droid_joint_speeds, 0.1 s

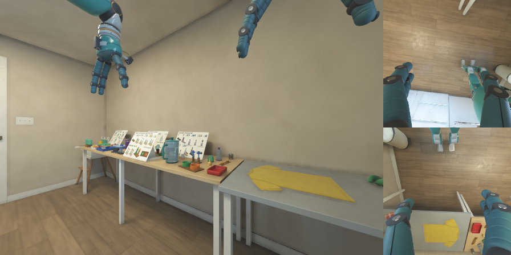R joints 124 34 -60 69 110 -115 -20, 440 -1 1247, 0 0 -100, 0 100 0, 126, tips 0 -75 146, 12 74 147, -12 74 147. L joints -14 144 20 66 -39 96 -93, 423 464 1227, 0 0 -100, 0 -100 0, 126, tips 0 75 145, 12 -74 147, -12 -74 147. Torso joints 473. Base. Head 28 0. Camera 187 43 1097, 88 47 0, 47 -88 0

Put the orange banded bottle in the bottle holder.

[0.00, 0.00, 0.00, -0.01, 0.00, 0.00, 0.00, 0.00, 0.000, 0.000, 0.000, 0.000, 0.000, 0.000, 0.000, 0.000, 0.000, 0.13, -0.08, -0.06, 0.04, -0.07, 0.06, -0.03, 0.00, 0.000, 0.000, 0.000, 0.000, 0.000, 0.000, 0.000, 0.000, 0.000, 0.000, 0.000, 0.000, 0.00, 0.00, 0.00]
